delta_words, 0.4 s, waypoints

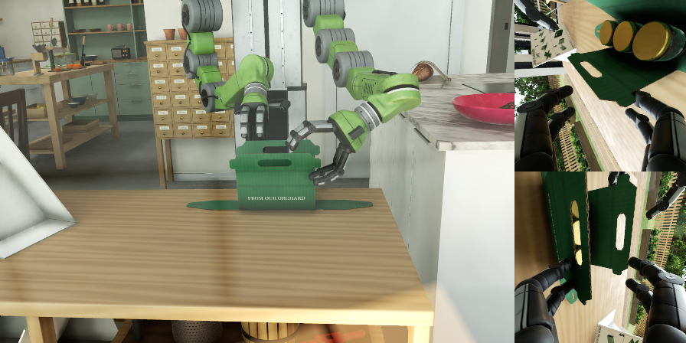R -20 274 1161, -5 64 -76, -4 -76 -64, 81, tips 19 -48 146, 18 48 147, -18 48 147, -18 -49 146. L 92 283 1028, -84 53 -13, 52 85 8, 79, tips 18 47 147, 18 -48 147, -18 -48 147, -18 48 147. Base. Camera 419, -1 28 96, 100 4 0

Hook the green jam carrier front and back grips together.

R left 1 up 1 near 30 tipaway 11 tipright 1 close 1t500500500i500501500m500500500r500504501 L right 1 up 6 away 22 tipaway 0 close 1t501498500i500500500m500500500r500500500 B500500500
